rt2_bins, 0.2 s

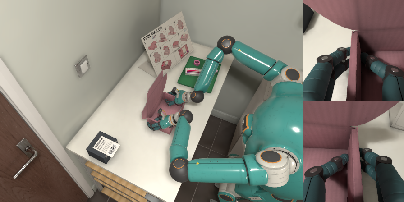R 611 -119 827, 76 -14 -63, -1 -98 21, 5, tips 0 -17 144, 12 7 147, -12 5 143. L 620 103 829, 77 15 -62, 2 -98 -22, 5, tips 0 20 144, 12 -3 147, -12 0 145. Base. Camera 321 694 1880, 28 -56 -78, -90 -45 0

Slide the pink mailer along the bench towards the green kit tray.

0 128 128 125 128 118 130 255 128 127 128 128 128 128 128 128 128 128 128 126 127 118 125 255 128 128 128 128 128 128 128 128 128 128 128 128
